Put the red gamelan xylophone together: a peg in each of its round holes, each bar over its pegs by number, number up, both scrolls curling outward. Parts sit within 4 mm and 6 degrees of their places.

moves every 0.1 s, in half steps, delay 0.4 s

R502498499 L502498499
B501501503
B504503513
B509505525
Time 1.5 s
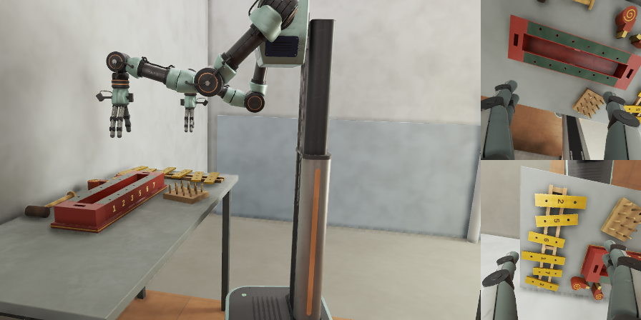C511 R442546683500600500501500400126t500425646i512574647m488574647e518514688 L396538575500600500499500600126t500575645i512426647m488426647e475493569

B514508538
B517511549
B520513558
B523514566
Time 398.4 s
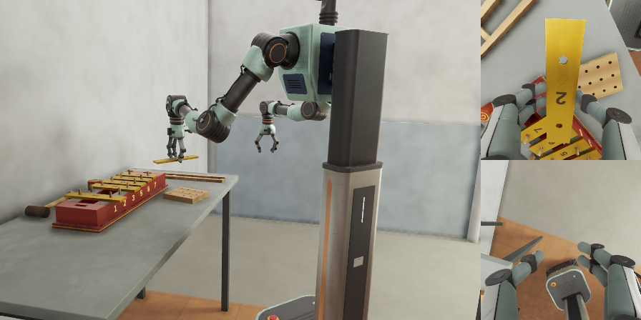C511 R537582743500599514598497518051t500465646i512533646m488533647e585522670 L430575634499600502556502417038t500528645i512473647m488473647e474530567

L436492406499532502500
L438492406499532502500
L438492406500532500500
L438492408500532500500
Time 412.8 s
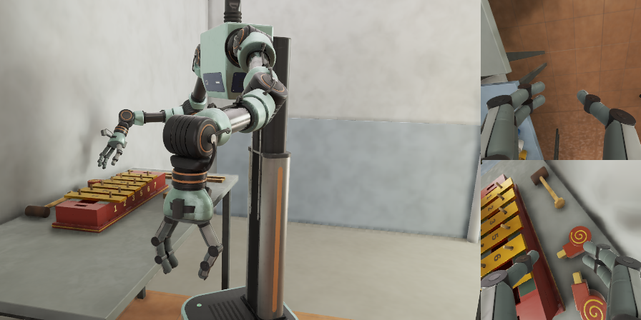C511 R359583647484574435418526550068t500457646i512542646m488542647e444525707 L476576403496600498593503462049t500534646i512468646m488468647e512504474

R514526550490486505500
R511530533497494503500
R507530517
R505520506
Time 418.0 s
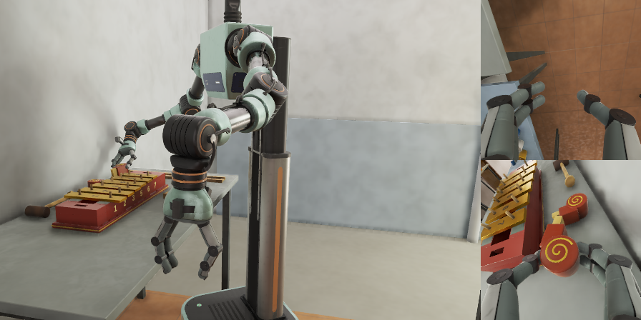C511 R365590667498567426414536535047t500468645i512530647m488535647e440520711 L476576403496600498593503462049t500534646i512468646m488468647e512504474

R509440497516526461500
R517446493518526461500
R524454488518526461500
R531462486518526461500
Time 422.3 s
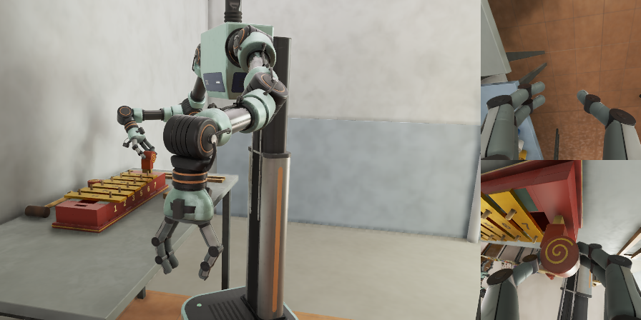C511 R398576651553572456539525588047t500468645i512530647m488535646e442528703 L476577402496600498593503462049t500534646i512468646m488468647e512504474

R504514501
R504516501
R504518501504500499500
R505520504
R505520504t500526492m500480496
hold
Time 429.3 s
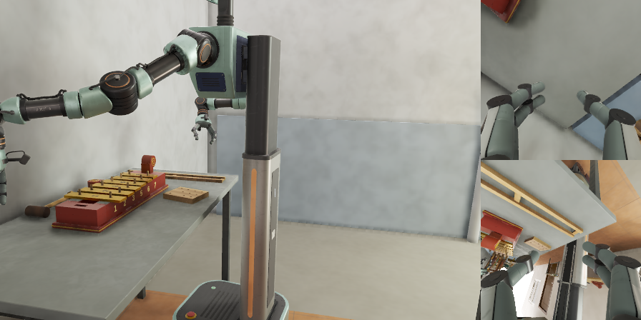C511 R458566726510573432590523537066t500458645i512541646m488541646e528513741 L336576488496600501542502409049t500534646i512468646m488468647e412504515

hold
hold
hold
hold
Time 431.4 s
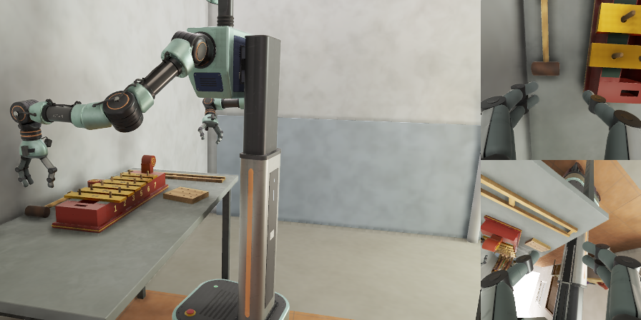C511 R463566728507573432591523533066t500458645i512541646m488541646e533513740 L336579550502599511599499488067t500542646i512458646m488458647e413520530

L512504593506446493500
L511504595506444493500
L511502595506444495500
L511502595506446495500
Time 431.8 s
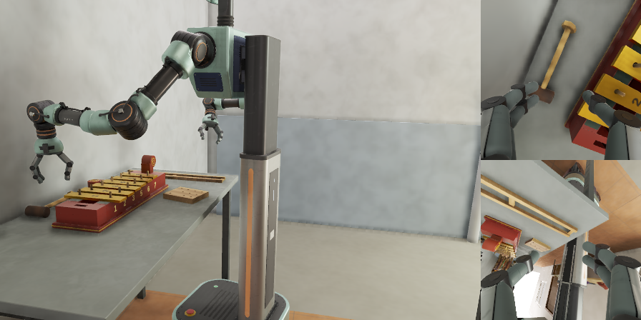C511 R463566728507573432591523533066t500458645i512541646m488541646e533513740 L338580571501599515596494529067t500542646i512458646m488458647e414528541

L511502595506446493500
L512502593506446493500
L511504595506444493500
L512506591506444495500
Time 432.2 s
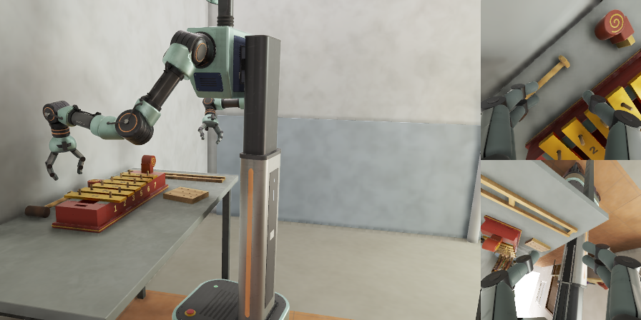C511 R463566728507573432591523533066t500458645i512541646m488541646e533513740 L340581591498598519576489564067t500543646i512458646m488458647e416534555

L510506586506444495500
L509506576506446495500
L510512566506450495500
L508520559504462495500
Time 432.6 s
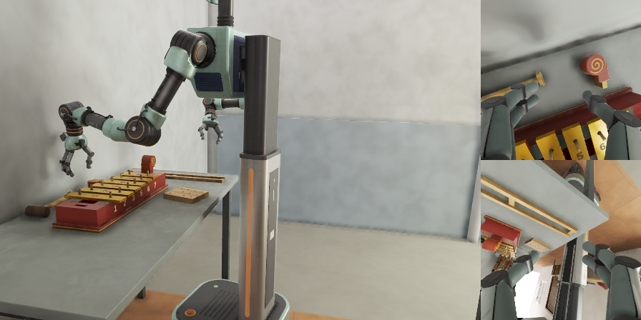C511 R463566728507573432591523533066t500458645i512541646m488541646e533513740 L342582612495598522543483588067t500543646i512458646m488458647e419538572

L506526550503476497500
L504532535502488499500
L503532518
L502520507
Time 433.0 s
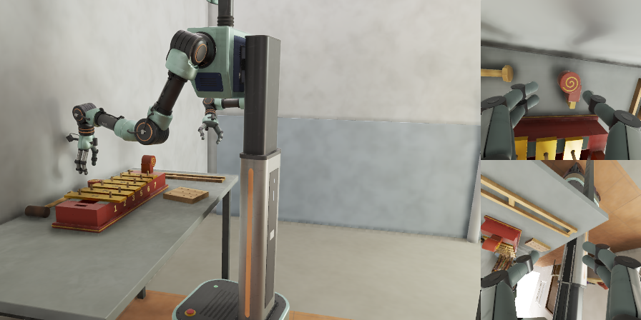C511 R463566728507573432591523533066t500458645i512541646m488541646e533513740 L344584628490597522507479597067t500543646i512458646m488458647e422539585

hold
hold
hold
hold
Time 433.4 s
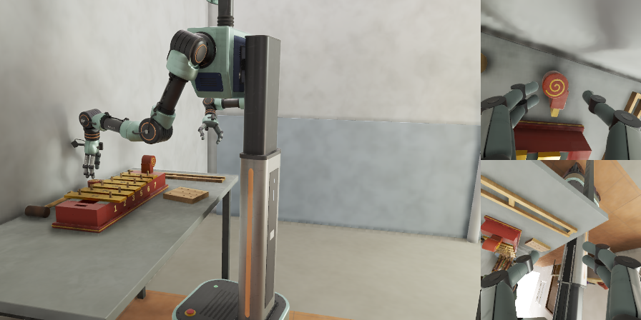C511 R463566728507573432591523533066t500458645i512541646m488541646e533513740 L345591635490597522499478597067t500543646i512458646m488458647e423539589

hold
L501500496
L500500494
L500500494
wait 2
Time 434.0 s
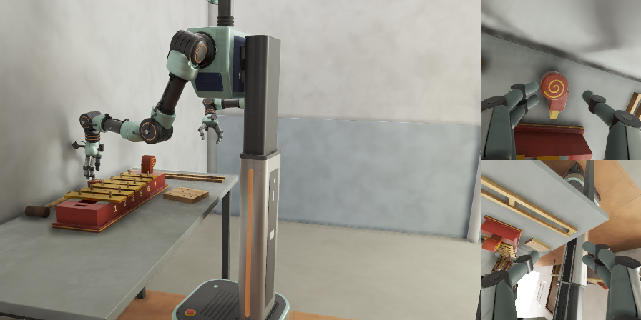C511 R463566728507573432591523533066t500458645i512541646m488541646e533513740 L345591635490597522499477597067t500543646i512458646m488458647e423539589

L499516496
L498534493
L500542494
L501540496
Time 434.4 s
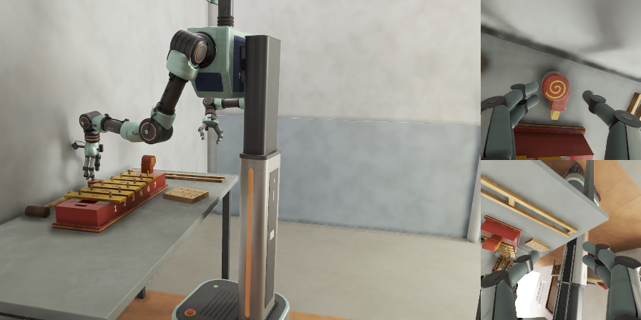C511 R463566728507573432591523533066t500458645i512541646m488541646e533513740 L345591635490597522499477597067t500543646i512458646m488458647e423539588

L501538498
L501532498
L502518499
hold
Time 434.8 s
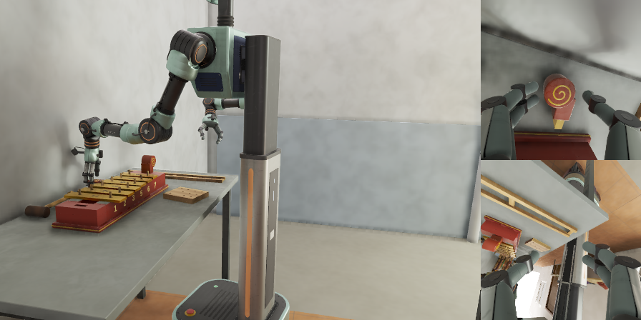C511 R463566728507573432591523533066t500458645i512541646m488541646e533513740 L344600634490597522499478597067t500543646i512458646m488458647e423539588

hold
hold
Lt500496500i500504500m500504500
Lt500495500i500505500m500505500
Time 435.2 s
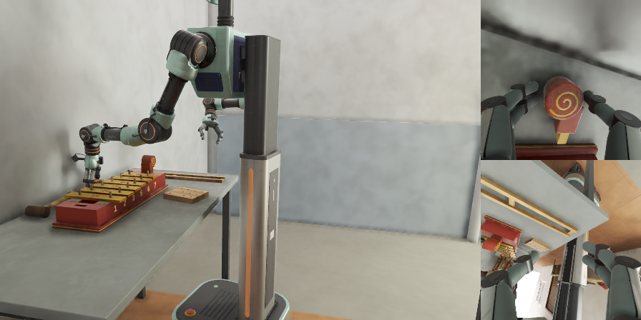C511 R463566728507573432591523533066t500458645i512541646m488541646e533513740 L345604634490597522499478597067t500543646i512458646m488458647e422538588

Lt500495500i500505500m500505500
Lt500495500i500505500m500505500
Lt500495500i500505500m500505500
Lt500495500i500505500m500505500
Lt500495500i500505500m500505500
Lt500500499i500505501m500501500
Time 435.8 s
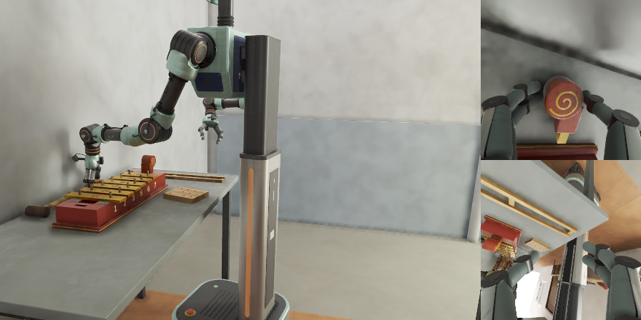C511 R463566728507573432591523533066t500458645i512541646m488541646e533513740 L345604634490597522499477597058t500538646i512463646m488463647e422539588

Lt500501500
Lt500490498i500505499m500507499
Lt500479495i500511497m500515497
Lt500472491i500517495m500520495
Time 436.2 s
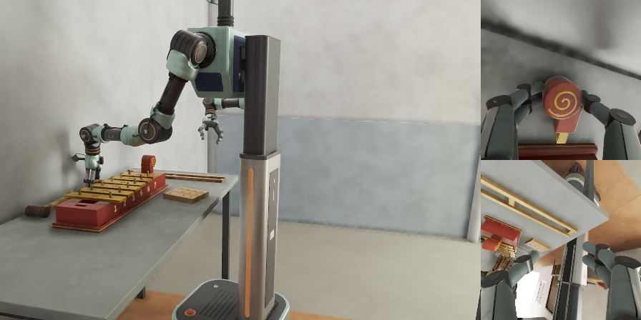C511 R463566728507573432591523533066t500458645i512541646m488541646e533513740 L345604634490597522499477597050t500534646i512468646m488466647e422539588

Lt500474492i500518495
Li500520495m500522495
Lt500475492m500522494
hold
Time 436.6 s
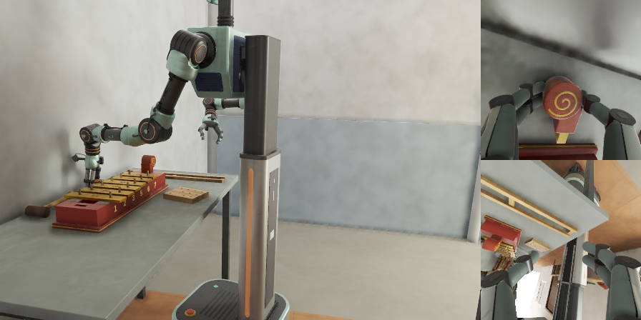C511 R463566728507573432591523533066t500458645i512541646m488541646e533513740 L345604634490597522499478597047t500532645i512469647m488467647e422538588

hold
L501482498
L501464498
L501450498497502503500
L501442498494506505500
L501426498490510505500
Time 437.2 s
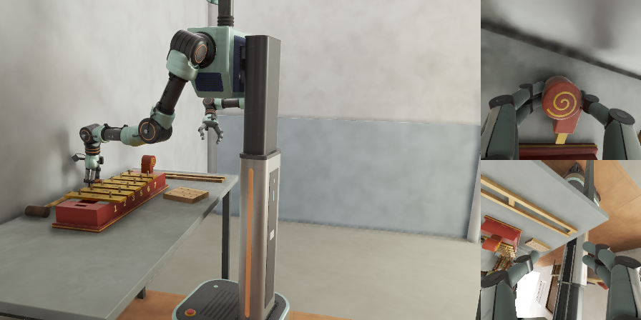C511 R463566728507573432591523533066t500458645i512541646m488541646e533513740 L345603634490597522499478597046t500531645i512469647m488468647e423539588

L500408500485512508500
L502400501483512509500
L502400499483512509500
L502396494483516509500
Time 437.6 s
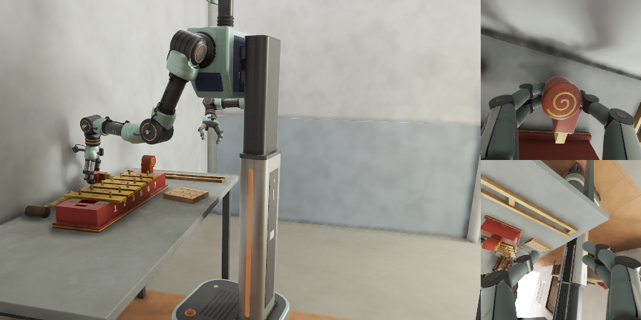C511 R463566728507573432591523533066t500458645i512541646m488541646e533513740 L344591634488597518504482598046t500531645i512469647m488468647e424539589

L498398485480516511500
L491412462478518512500
L485434437476518512500
L481460411478516510500
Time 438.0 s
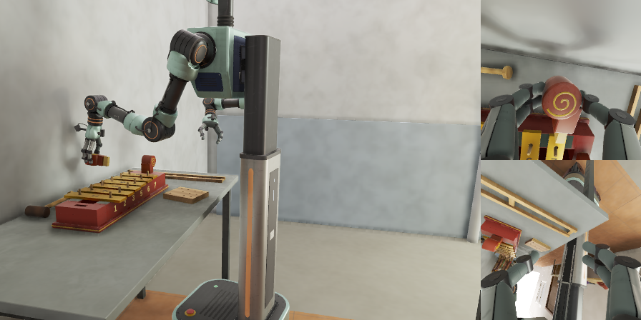C511 R463566728507573432591523533066t500458645i512541646m488541646e533513740 L345570634481598508514495599046t500531645i512469647m488468647e424537597

L479484396478516510500
L484498399473518507500
L491500410465522504500
L499500418460524503500
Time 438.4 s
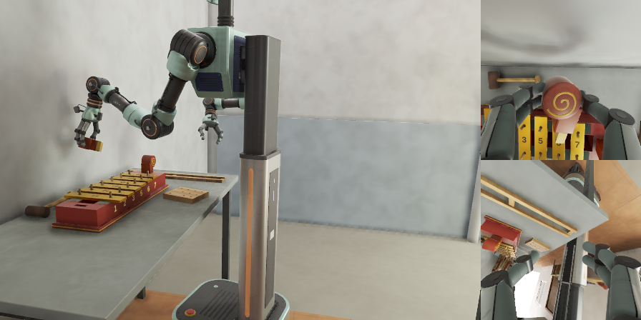C511 R463566728507573432591523533066t500458645i512541646m488541646e533513740 L341555622473596494527513595046t500531645i512469647m488468647e421536595

L502500423456524501500
L507500421454524501500
L509500421454522499500
L510498426456522495500
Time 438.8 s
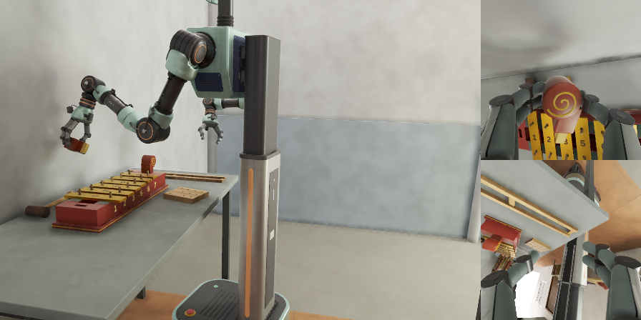C511 R463566728507573432591523533066t500458645i512541646m488541646e533513740 L338555602467591477540536584046t500531645i512469647m488468647e422539586

L513498427455520491500
L516498432456518487500
L518498432455518484500
L518496432455518484500
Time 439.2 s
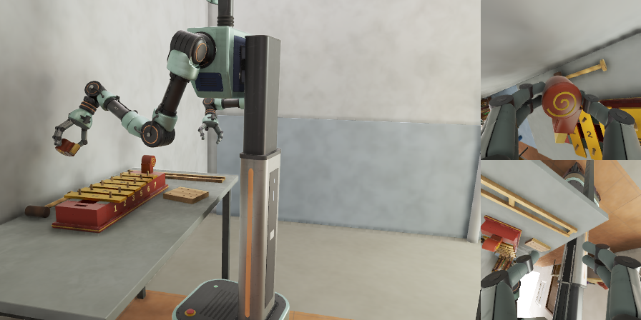C511 R463566728507573432591523533066t500458645i512541646m488541646e533513740 L340555585462580454553560560046t500531645i512469647m488468647e427542581

L520496433455518484500
L521494437455516482500
L522494440456516481500
L521492444456514479500
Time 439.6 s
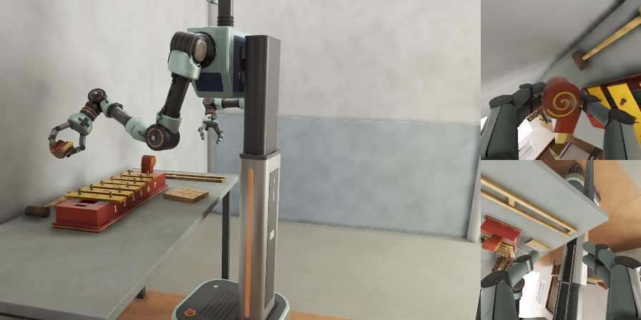C511 R463566728507573432591523533066t500458645i512541646m488541646e533513740 L343554570461565435566569529046t500531645i512469647m488468647e433544576

L522492448456512479500
L521492450457512477500
L523490452457512475500
L523490452457512475500
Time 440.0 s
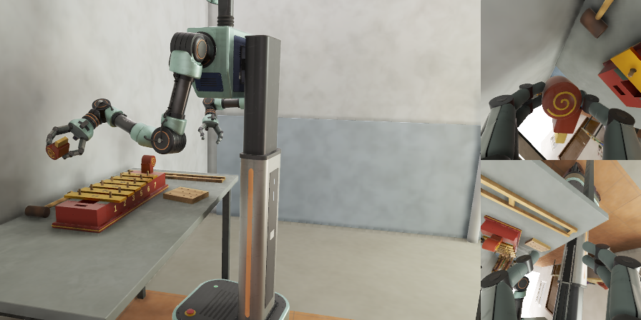C511 R463566728507573432591523533066t500458645i512541646m488541646e533513740 L347553557460547421578563499046t500531645i512469647m488468647e439546569

L521490456457510477500
L520490460457510477500
L520490462457510475500t500476493i500520494
L519490466458508473500
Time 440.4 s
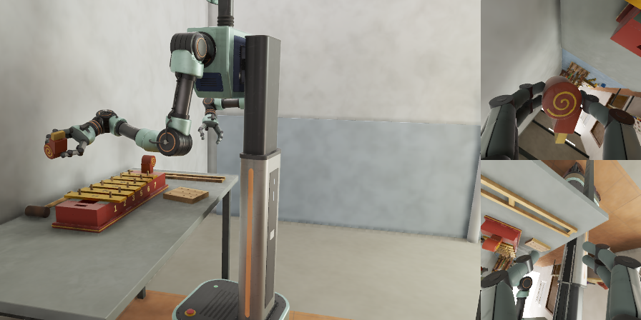C511 R463566728507573432591523533066t500458645i512541646m488541646e533513740 L351551547459527413586544474046t500531645i512469647m488468647e446546563

L518488468458506473500
L517488470458506473500
L518490474459506475500
L511494483475504484500
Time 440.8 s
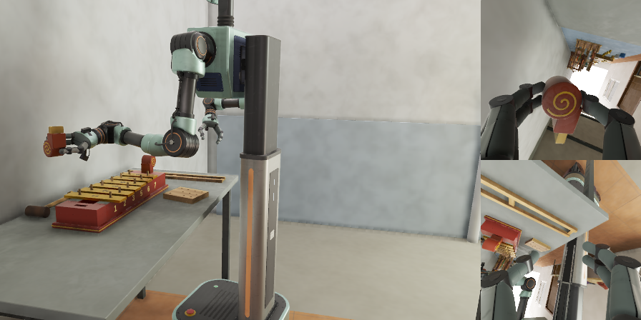C511 R463566728507573432591523533066t500458645i512541646m488541646e533513740 L355548539456506410589516457046t500531645i512469646m488468647e452545555

L504496493491502495500
hold
hold
hold
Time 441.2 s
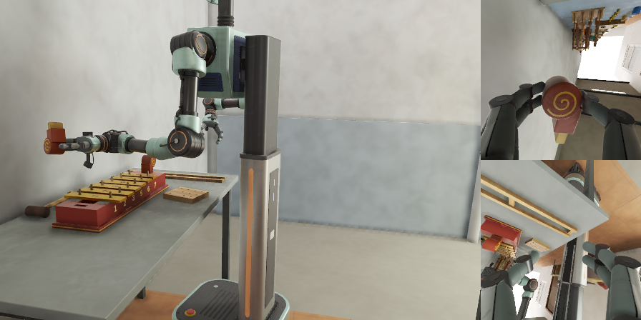C511 R463566728507573432591523533066t500458645i512541646m488541646e533513740 L358546534452490413588489453046t500531645i512469646m488468647e457544549

hold
L505500497
hold
hold
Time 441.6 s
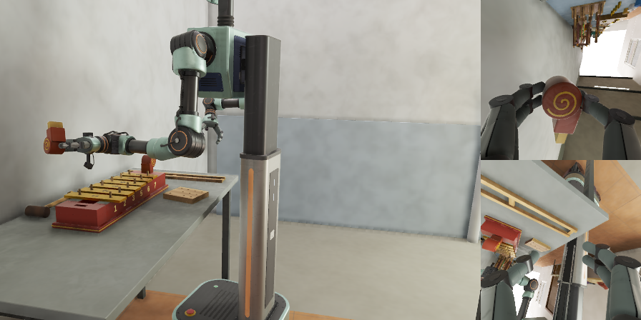C511 R463566728507573432591523533066t500458645i512541646m488541646e533513740 L358546534452490413587489453046t500531645i512469646m488468647e457544549

hold
L507496490483502489500
L514492481465506477500
L517490478458506473500
L515492479457506475500
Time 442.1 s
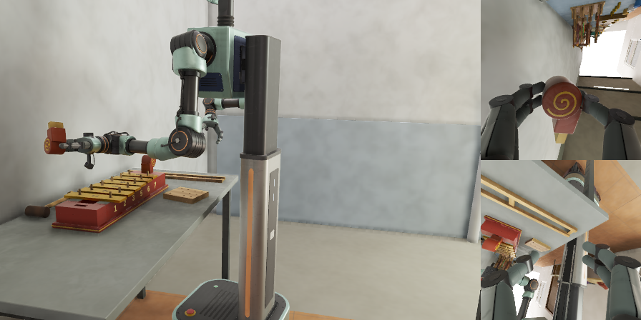C511 R463566728507573432591523533066t500458645i512541646m488541646e533513740 L358546534452490413587489453046t500531645i512469646m488468647e457544549

L514494481457506475500
L513494483456504474500
L512494487455504476500
L512496489455504476500
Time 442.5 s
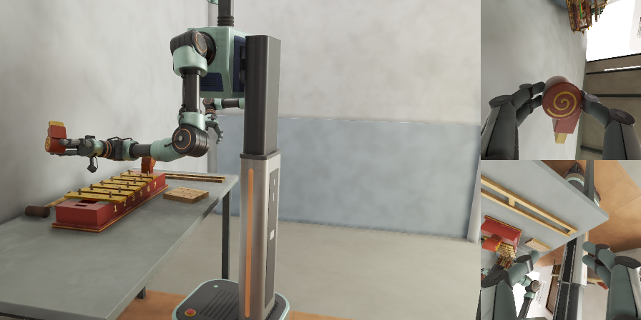C511 R463566728507573432591523533066t500458645i512541646m488541646e533513740 L361544530445475420581461457046t500531645i512469646m488468647e462541542

L512498489457504475500
L512498489457504475500
L513498491455504476500
L513500491457504477500
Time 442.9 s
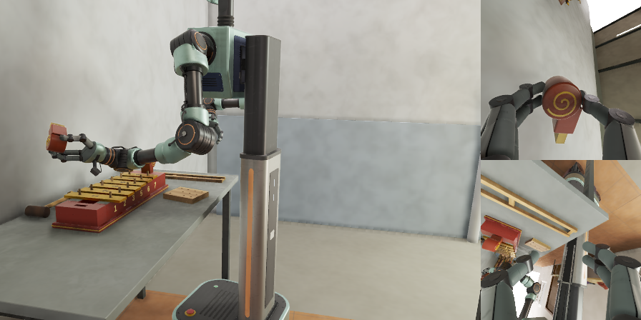C511 R463566728507573432591523533066t500458645i512541646m488541646e533513740 L363543528436461433570434472046t500531645i512469646m488468647e466536534

L512502493456504479500
L510504495455506482500
L510506495453506482500
L512506495453506482500
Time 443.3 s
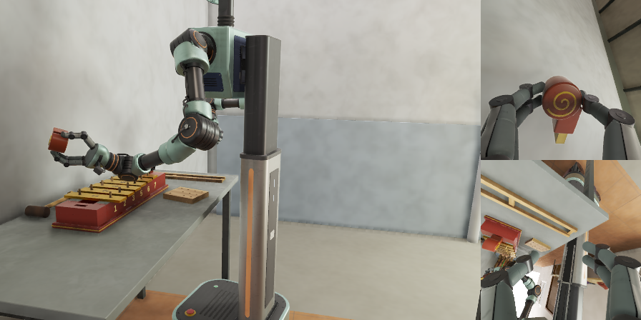C511 R463566728507573432591523533066t500458645i512541646m488541646e533513740 L365543526427454449555417495046t500531645i512469646m488468647e469530525

L511506497453506482500
L511508499453506482500
L511510499455506482500
L513512500455508482500
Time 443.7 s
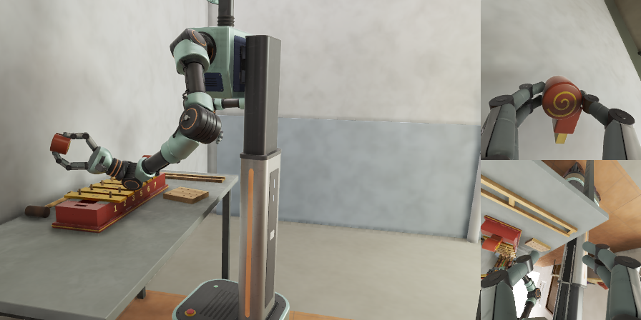C511 R463566728507573432591523533066t500458645i512541646m488541646e533513740 L367544526418451469544413522046t500531645i512469646m488468647e471523517

L513512500453510484500
L511512499453510488500
L511512499453512490500
L511514499452514492500
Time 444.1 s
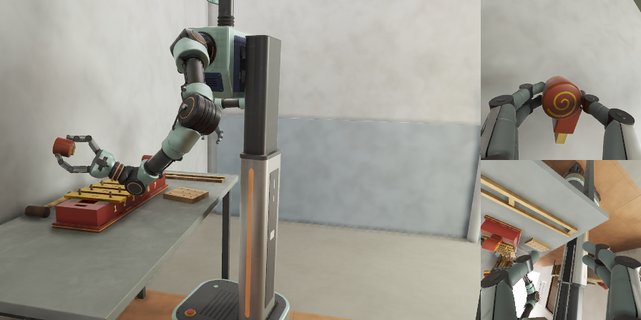C511 R463566728507573432591523533066t500458645i512541646m488541646e533513740 L369547526411456490534421550046t500531645i512469646m488468647e470515510

L513514500452514492500
L513516500452514492500
L512518502452514492500
L510520501454514493500
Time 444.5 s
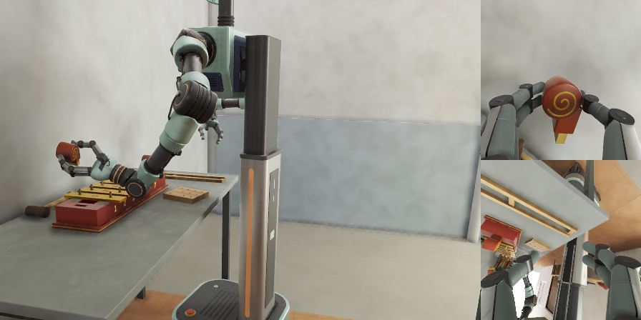C511 R463566728507573432591523533066t500458645i512541646m488541646e533513740 L371550527408463513534440572046t500531645i512469646m488468647e468507504

L508522500462512493500i500521493
L506526500473508494500
L504534501486504498500
L504544501
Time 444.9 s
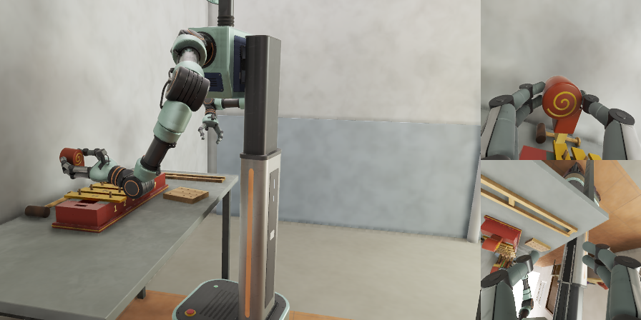C511 R463566728507573432591523533066t500458645i512541646m488541646e533513740 L373555528409477534540466585046t500531645i512469646m488468647e463498499

L504548499
L502548501
L502544501
L500538500
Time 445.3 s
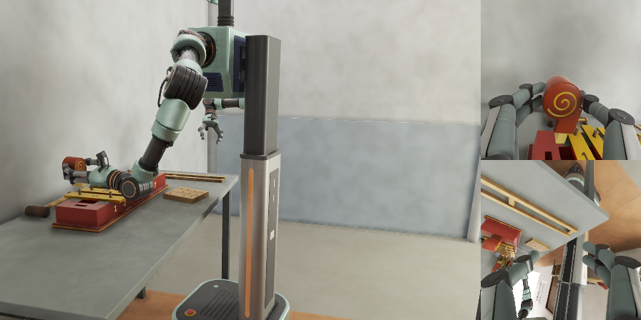C511 R463566728507573432591523533066t500458645i512541646m488541646e533513740 L374563528410484540543477587046t500532645i512470646m488468647e465502501

L500520500
hold
hold
L502498499
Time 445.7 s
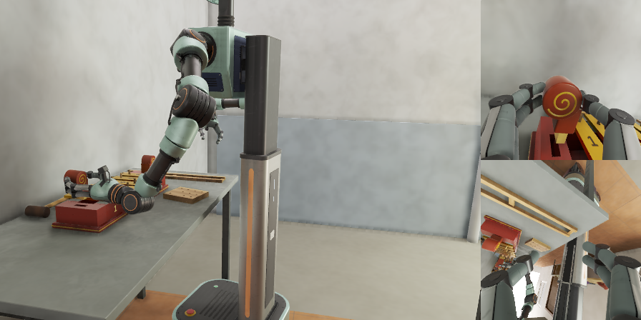C511 R463566728507573432591523533066t500458645i512541646m488541646e533513740 L374572528410484540543476587046t500532645i512470646m488468647e467513508

hold
hold
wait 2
L500498500
L499498502
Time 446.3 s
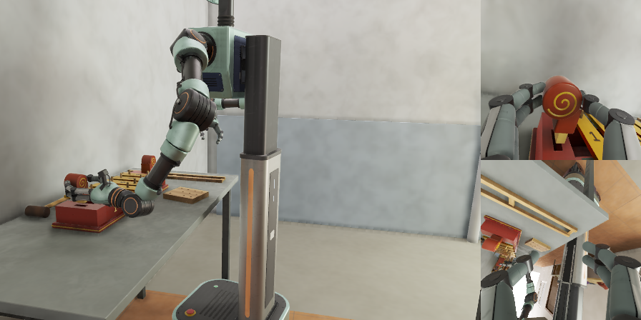C511 R463566728507573432591523533066t500458645i512541646m488541646e533513740 L374573528410484540543476587046t500532645i512470646m488468647e467514509

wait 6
L500504500497498495500
L499510502496496493500
L501510502498498493500
L502508501499498496500
L500506500
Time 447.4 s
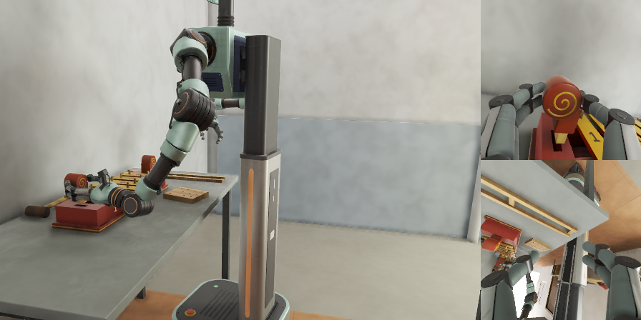C511 R463566728507573432591523533066t500458645i512541646m488541646e533513740 L374573528410485540542476587046t500532645i512470646m488468647e468514508

L500506500498500499500
L502506499
L502508499
hold
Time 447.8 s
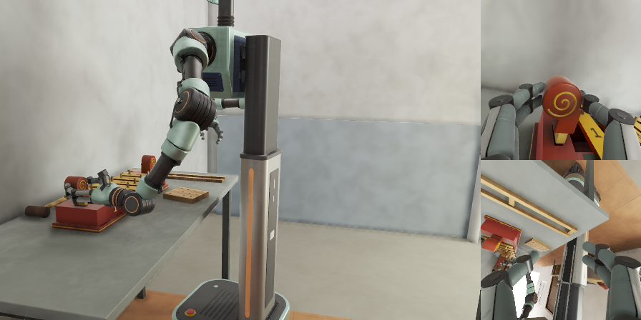C511 R463566728507573432591523533066t500458645i512541646m488541646e533513740 L374576528408489538539476589046t500532645i512470646m488468647e468514509

hold
hold
L501506498
L502508499
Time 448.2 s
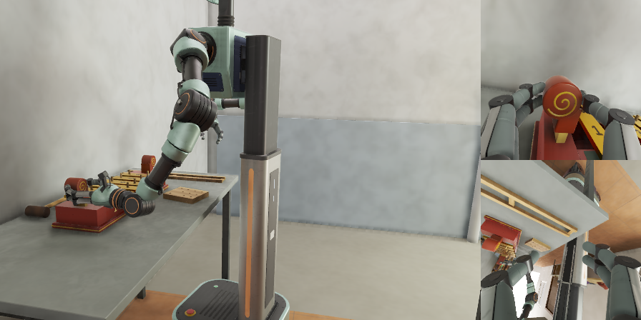C511 R463566728507573432591523533066t500458645i512541646m488541646e533513740 L374577528408489538540477589046t500532645i512470646m488468646e468515510

L503512497499500498500
L503514497
hold
L502510499
hold
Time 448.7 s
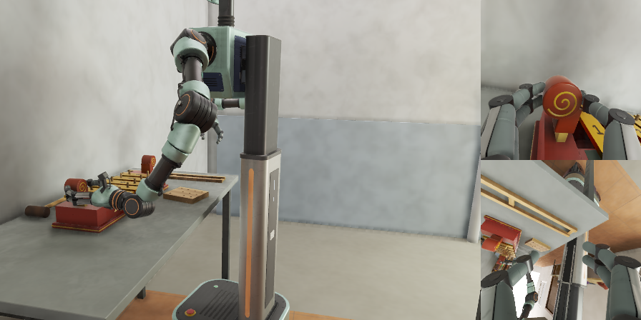C511 R463566728507573432591523533066t500458645i512541646m488541646e533513740 L374578528408489538540477589046t500532645i512470646m488468646e468516510

hold
hold
L501508498t500487497i500511497m500510498
L501506498t500499500i500501500m500501500
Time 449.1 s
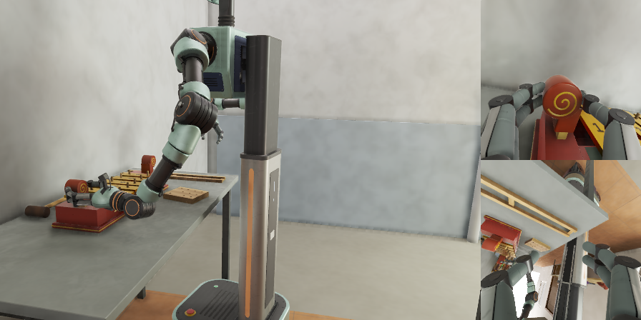C511 R463566728507573432591523533066t500458645i512541646m488541646e533513740 L374578528408489538540477589046t500532645i512469646m488468646e468517510

L501504498t500501500i500499500m500499500
L501502498t500502500i500498500m500497500
L501498498t500503500i500497500m500496500
L505496497498500499500t500507500i500492500m500492500
L519498493t500508500i500492500
L536500486t500505500
L545492482
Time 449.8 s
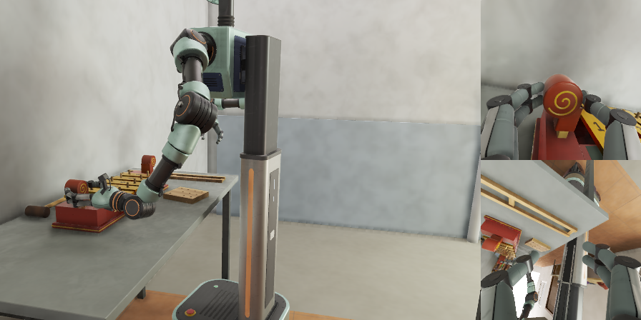C511 R463566728507573432591523533066t500458645i512541646m488541646e533513740 L374579528408490538540477589052t500535645i512467646m488466647e468516510

L545480482
L529468488
L508462494
L487464494
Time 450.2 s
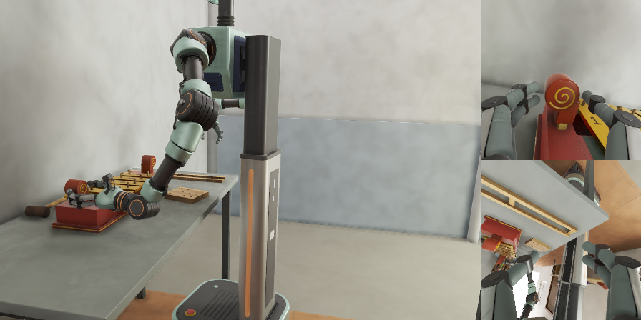C511 R463566728507573432591523533066t500458645i512541646m488541646e533513740 L380578526408491538539478589066t500542645i512459646m488459647e471513508

L472468490
L455464482
L446460480
L455466482
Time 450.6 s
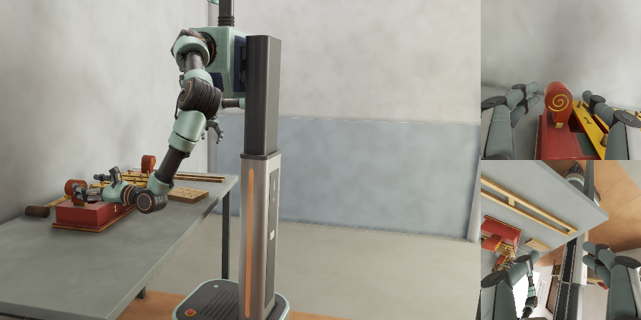C511 R463566728507573432591523533066t500458645i512541646m488541646e533513740 L383571524408491539540478589066t500542645i512459646m488459647e470504503

L468474488
L483484493
hold
hold
